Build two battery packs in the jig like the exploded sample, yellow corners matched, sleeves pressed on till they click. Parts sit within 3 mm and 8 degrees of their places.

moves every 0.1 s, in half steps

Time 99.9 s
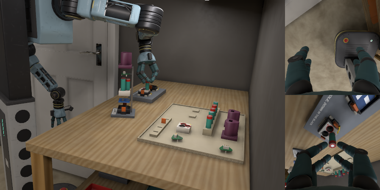C516 R514572549516594468592497538022t519481631i519519631m481512629r481488629e509503492 L384666607500600500564500423112t519566631i519434631m481434631r481566631e338550611

R529466466502538493500t500497500m500509502r500491502
R550472441504556489500m500508502r500492502e498482450
R573484418507568487500m500506501r500495501e494482428
R584492404507574487500i500501500m500504501r500497501e488486422
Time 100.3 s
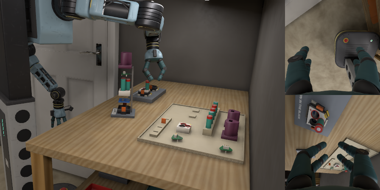C516 R521568542512594467599492513027t519478631i519521631m481520630r481480631e508501485 L384666607500600500564500423112t519566631i519434631m481434631r481566631e338550611

R592496398510576487500e483490419
R594498393510576487500e481490425
R594498393513576487500r500499500
R593498392513574487500
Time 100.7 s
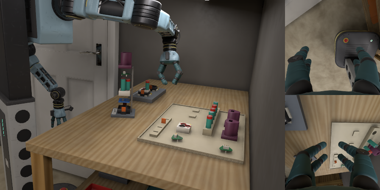C516 R538567522503595470592486464028t519478631i519522631m481522631r481478631e505499472 L384666606500600500564500423112t519566631i519434631m481434631r481566631e338550611

R594498393516574487500
R593498392516574487500
R593498392518574488500
R593498392518572488500
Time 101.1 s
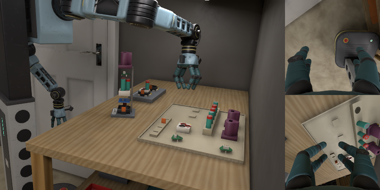C516 R552567506498597477571485431028t519478631i519522631m481522631r481478631e502498464 L384666606500600500564500423112t519566631i519434631m481434631r481566631e338550611

R593500392521572488500
R589504397524572488500
R578518409524572488500
R562530427524568488500
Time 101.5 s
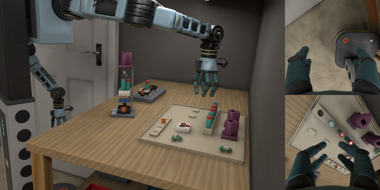C516 R568569488497600493531494405028t519478631i519522631m481522631r481478631e500499462 L384666606500600500564500423112t519566631i519434631m481434631r481566631e338550611

R539536453518550491500
R518536475511528494500
R507524492505512496500
R500512500
